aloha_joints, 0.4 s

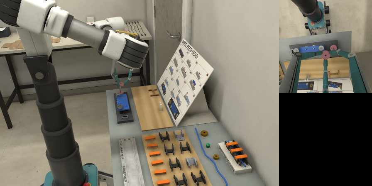R joints 63 10 -97 118 62 -94 56, 334 115 104, -1 -4 -100, 60 80 -4, 27, tips 0 -19 199, 18 11 199, -18 10 199. Torso joints 486. Camera 279 -1098 715, 11 87 -49, 99 -15 -5
[1.106, 0.175, -1.702, 2.062, 1.088, -1.649, 0.979, 0.16, 0.000, -0.019, 0.199, 0.018, 0.011, 0.199, -0.018, 0.010, 0.199, 0.486]

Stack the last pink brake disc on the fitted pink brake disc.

[1.074, 0.113, -1.724, 1.993, 1.030, -1.597, 1.034, 0.07, 0.000, -0.006, 0.195, 0.002, 0.001, 0.193, -0.003, 0.000, 0.193, 0.486]
